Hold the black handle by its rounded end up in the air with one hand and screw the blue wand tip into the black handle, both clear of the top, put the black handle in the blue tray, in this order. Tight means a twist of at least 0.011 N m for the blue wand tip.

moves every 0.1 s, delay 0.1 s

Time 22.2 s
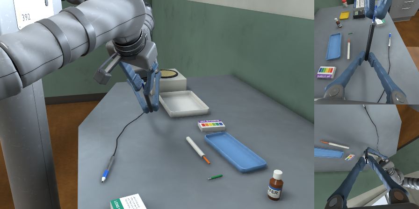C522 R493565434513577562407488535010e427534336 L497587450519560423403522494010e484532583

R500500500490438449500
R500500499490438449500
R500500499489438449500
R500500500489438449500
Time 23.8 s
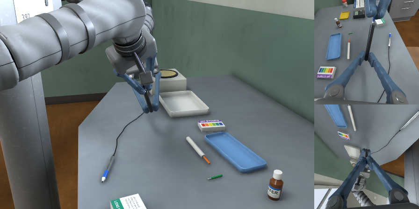C522 R493565434513577563407531482003e427530335 L497587450519560423403522494010e484532583

R500500500511563551500
R500500500511563552500
R500500500511563552500
R500500500511563552500
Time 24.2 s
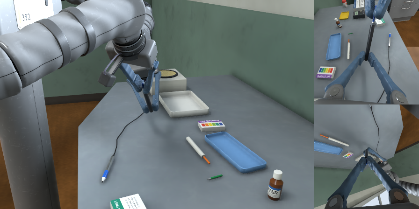C522 R493565434513577562411482541003e427534336 L496587450519560423403522494010e484532583

R499500500511562551500
R499500500511562551500
R499500500511563551500
R500500500511563552500
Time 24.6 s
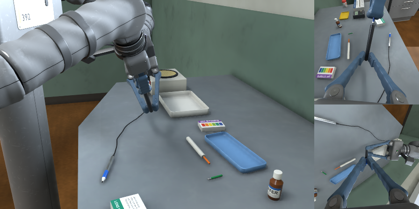C522 R493565434513577563477441577003e426538338 L496587450519560423403522494010e484532583

R500500500511563552500
R500500500511562552500e499520511
R500500500511562551500
R500499500511562551500
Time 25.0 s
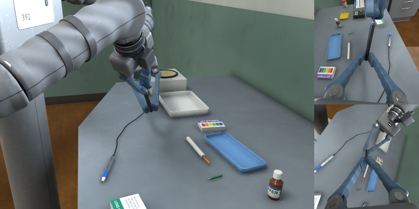C522 R493565434513577563569448550003e426545341 L497587450519560422403522494010e484532583

R500499500511563551500
R500500500511563551500
R500500500512563551500
R500500500512563551500
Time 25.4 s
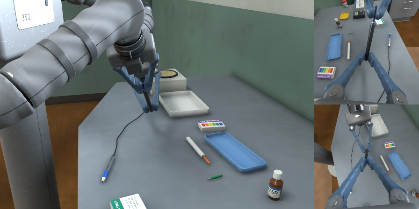C522 R493565434514577563599495485003e426551345 L497587450519560422403522494010e484532583

R500500500512563552500
R500499500511559550510
R500499500508545538504
R500500500505528523500
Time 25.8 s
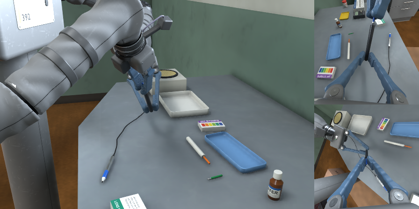C522 R493565434513577563560544433003e426557350 L497587450519560422403522494010e484532583

R500500500503514511500
Re499505505
R500500500
hold
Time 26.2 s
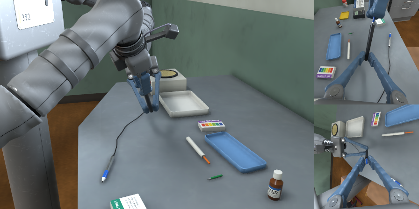C522 R493565434514576563546551428010e426559352 L497587451519560423403522494010e484532583

hold
hold
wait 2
R500500500496481485500
R500500500493462469500
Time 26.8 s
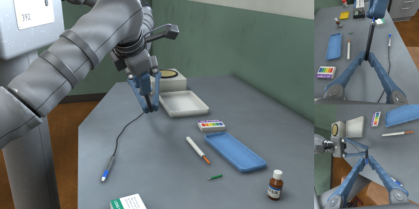C522 R493565434514576563546551428010e426559352 L497587450519560423403522494010e484532583

R500500500490447456500
R500500500489441451500
R500500500489439449500
R500499500489438449500
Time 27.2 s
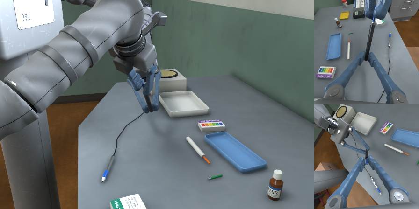C522 R493565435514577563593512465010e426552346 L497587450519560423403522494010e484532583

R500499499489438449500
R500500499489438449500
R500500499489438449500
R500500500489437448500e499484490
